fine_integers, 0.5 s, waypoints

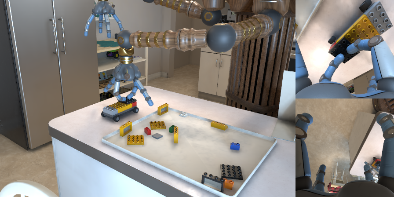R 751 -351 1233, 0 0 -100, 0 100 0, 195, tips 0 -110 179, 109 0 179, 0 109 179, -109 0 179. L 766 127 978, 0 0 -100, 87 49 0, 17, tips 0 20 162, 145 0 158, 0 -16 161, -146 0 158. Base. Camera 1128 1309 1439, -35 -87 -35, -93 37 1
75130,-35116,123284,-4,-31393,3,19540,0,-10959,17893,10938,2,17899,0,10939,17899,-10942,2,17897,76619,12666,97773,15872,27098,21,1652,0,2048,16165,14540,4,15790,2,-1564,16144,-14593,3,15769,0,0,0

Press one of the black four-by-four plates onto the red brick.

75116,-35132,123276,-2,-31383,10,19540,0,-10955,17894,10935,2,17900,0,10935,17900,-10935,2,17900,76521,12608,95651,15883,27111,14,0,0,1030,15660,13839,4,16342,-5,-152,15255,-14012,2,16245,4,-4,2
